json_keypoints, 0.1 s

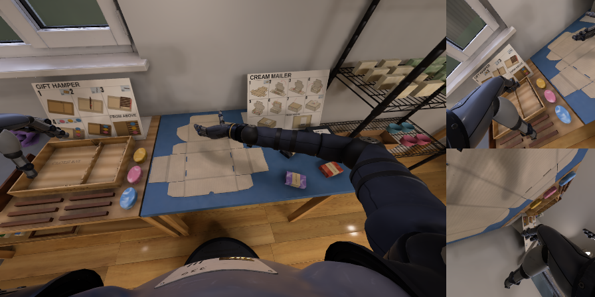R 636 9 159, 94 34 2, -30 84 -46, 96, tips 15 -12 123, 21 106 124, 4 106 125, -13 107 122, -28 104 102. L 376 397 320, 0 0 -100, -100 0 0, 96, tips 15 12 123, 21 -106 124, 4 -106 125, -13 -107 122, -28 -104 102. Base. Head -5 52. Camera 125 -7 608, 61 -5 -79, -9 -100 0
{"right": {"points": [522.8, -32.2, 156.8, 652.8, -39.7, 185.4, 618.4, 57.3, 132.0], "thumb": [15.1, -12.1, 123.1], "index": [21.1, 105.7, 124.2], "middle": [4.0, 106.4, 125.3], "ring": [-12.5, 106.7, 121.6], "little": [-28.2, 104.4, 102.2]}, "left": {"points": [376.2, 396.7, 440.4, 318.1, 396.7, 320.4, 434.1, 396.7, 320.4], "thumb": [15.0, 12.0, 123.1], "index": [21.1, -105.7, 124.2], "middle": [4.0, -106.2, 125.3], "ring": [-12.6, -106.9, 121.5], "little": [-28.2, -104.4, 102.2]}, "base": [0.0, 0.0, 0.000], "head": [-0.088, 0.909]}

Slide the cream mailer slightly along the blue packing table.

{"right": {"points": [528.0, -32.2, 150.6, 654.5, -70.3, 132.7, 629.1, 38.0, 99.5], "thumb": [14.9, -12.0, 123.1], "ring": [-12.6, 106.7, 121.6], "little": [-28.2, 104.3, 102.2]}, "left": {"points": [376.1, 396.9, 440.1, 318.1, 396.9, 320.1, 434.1, 396.9, 320.1]}}
